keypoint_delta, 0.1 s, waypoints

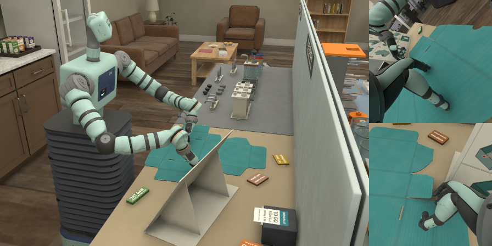R 25 844 1404, -11 76 64, 72 50 -48, 29, tips 13 11 91, 13 70 90, 5 36 62. L 6 866 1630, 0 100 -3, 25 3 97, 81, tips 13 13 102, 18 -89 104, 3 -92 104. Base. Camera 878, 0 41 91, 100 1 0

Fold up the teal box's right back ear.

R505484511503494504497490512t500500500i501492500m500500500 L501512498496496505501503513t500493502i500500500m500503503 B500500500
